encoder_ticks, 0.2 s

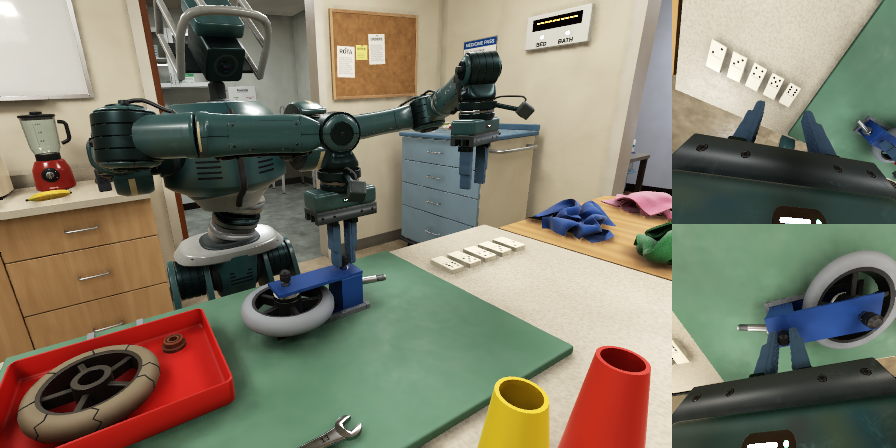R joints 99 0 -95 74 -80 87 -106, 460 74 106, 1 0 -100, 0 -100 0, 16. L joints 106 65 -88 92 -83 106 -137, 457 386 195, 1 0 -100, 27 -96 0, 53. Torso joints 379. Base. Camera 970 -215 360, -83 46 -31, 49 87 -5
3178,2045,964,2888,1140,3042,837,16,3254,2788,1046,3090,1104,3252,493,53,379,0,0,2048

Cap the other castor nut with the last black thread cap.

3177,2044,964,2886,1143,3045,834,0,3255,2787,1047,3088,1104,3253,492,53,378,0,0,2048
